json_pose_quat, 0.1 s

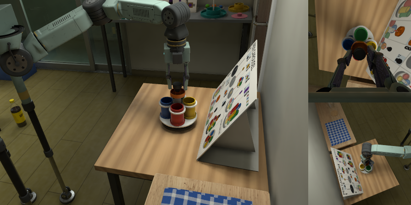R 828 -55 175, 0 0 -100, 100 4 0, 42. Camera 822 -896 662, -8 83 -56, 100 5 -7
{"arm": {"position": [0.828, -0.055, 0.175], "rotation": [0.001, -0.691, -0.722, 0.001], "gripper": 0.042}}

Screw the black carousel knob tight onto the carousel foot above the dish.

{"arm": {"position": [0.828, -0.055, 0.174], "rotation": [0.001, -0.678, -0.736, 0.001]}}
